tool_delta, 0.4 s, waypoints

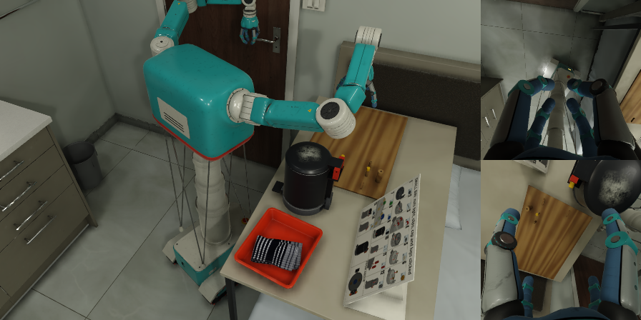R 375 789 1120, 0 100 0, -69 0 72, 126, tips 0 -73 123, 72 0 123, 0 72 123, -72 0 123. L 16 899 1765, 0 100 -1, 90 1 44, 28, tips 0 21 123, 20 0 123, 0 -20 123, -20 0 123. Base. Camera 1239, -2 70 72, 100 3 0

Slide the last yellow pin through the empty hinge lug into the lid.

R502498500500500501500i500500500r500500500 L498502499500500500499i500500500m500500500r499500500 B501503468
